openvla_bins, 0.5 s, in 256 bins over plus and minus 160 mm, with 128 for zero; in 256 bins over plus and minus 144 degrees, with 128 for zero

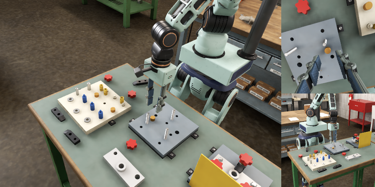R 53 38 844, -7 76 64, -67 -51 54, 40. Base. Camera 1543, 7 -76 -65

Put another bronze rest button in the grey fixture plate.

60 116 140 128 128 128 73 128 128 128
